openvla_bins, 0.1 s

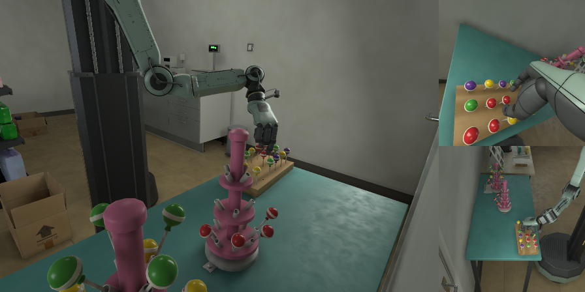R 164 3 904, -3 94 35, 21 35 -91, 25, tips 20 26 148, 20 86 150, 8 52 90, -14 48 79. Base. Camera 418, 3 -94 -35

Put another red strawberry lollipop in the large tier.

128 133 130 128 128 128 42 128 130 128 128 127 128 128 128 128 128 128 128 128 128 128
